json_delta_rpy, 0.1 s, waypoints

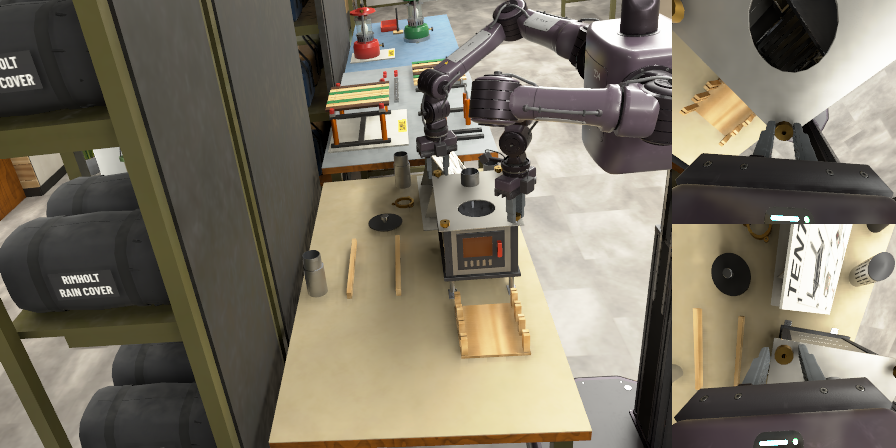R 465 -390 235, 2 -9 -100, -97 -25 0, 40. L 286 -90 236, 0 0 -100, -71 -71 0, 25. Base. Camera 531 1366 1061, 13 -87 -48, -99 -7 -14

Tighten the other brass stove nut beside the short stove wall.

{"right": {"position": {"x": -0.2, "y": -0.5, "z": 0.0}, "rotation": {"roll": 4.7, "pitch": 0.9, "yaw": 0.1}, "grip": 0.00}, "left": {"position": {"x": -0.9, "y": -0.6, "z": -0.6}, "rotation": {"roll": 0.0, "pitch": -0.3, "yaw": -0.8}, "grip": 0.00}, "base": {"forward": -0.3, "left": -0.9, "turn_left": 0.0}}
